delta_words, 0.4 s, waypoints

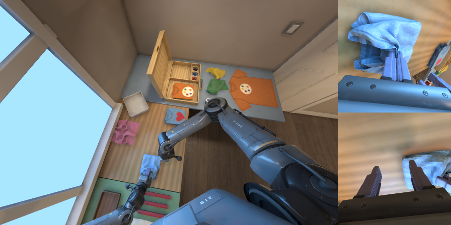R -33 843 47, -10 99 2, -17 0 -99, 59. L -144 886 -61, 14 79 60, 12 -61 78, 4. Base. Head -25 67. Camera 950, 0 92 40, 100 0 0

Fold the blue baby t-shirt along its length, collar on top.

R right 0 L left 1 down 14 near 2 tipaway 0 open 2 B500500500
